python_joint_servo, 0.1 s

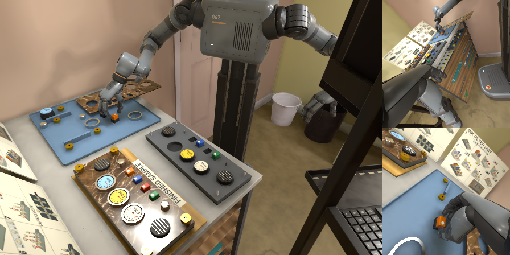R joints -19 52 -7 127 16 -69 57, 453 -392 928, 0 0 -100, 91 -42 0, 31, tips 17 23 123, 26 71 125, 6 70 124, -13 40 67. L joints -56 34 50 143 100 -89 -65, 201 401 1002, 0 0 -100, -50 87 0, 96, tips 17 13 122, 29 -106 123, 6 -107 125, -18 -107 121. Torso joints 738. Base. Camera 1136 294 1533, -73 -33 -60, -43 90 1
right.servo_j([-0.334, 0.914, -0.120, 2.210, 0.271, -1.198, 0.992])
right.gripper.move(0.031)
right.move_thumb(0.017, 0.023, 0.123)
right.move_index(0.026, 0.071, 0.125)
right.move_middle(0.006, 0.070, 0.124)
right.move_ring(-0.013, 0.040, 0.067)
left.servo_j([-0.986, 0.587, 0.875, 2.502, 1.745, -1.547, -1.139])
left.gripper.move(0.096)
left.move_thumb(0.017, 0.013, 0.122)
left.move_index(0.029, -0.106, 0.123)
left.move_middle(0.006, -0.107, 0.125)
left.move_ring(-0.018, -0.107, 0.121)
torso.move(0.738)
base.move(0.000, 0.000, 0.000)

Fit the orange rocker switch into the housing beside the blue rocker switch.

right.servo_j([-0.337, 0.900, -0.139, 2.186, 0.246, -1.171, 0.994])
right.gripper.move(0.025)
right.move_thumb(0.017, 0.025, 0.123)
right.move_index(0.026, 0.066, 0.125)
right.move_middle(0.006, 0.066, 0.124)
